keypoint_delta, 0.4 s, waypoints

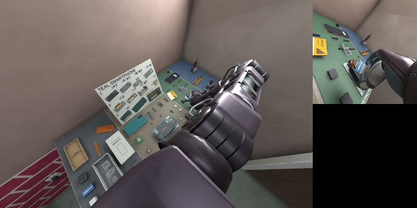R 269 630 473, 12 95 29, 30 -32 90, 18, tips 14 18 91, 14 60 92, 6 37 55, -8 36 49, -18 35 44. Base. Camera 708, 0 84 55, 100 0 0

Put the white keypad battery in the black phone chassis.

R573514560456499443465524409t500505498i501495499m500500500r500500500l501499501 B500500500
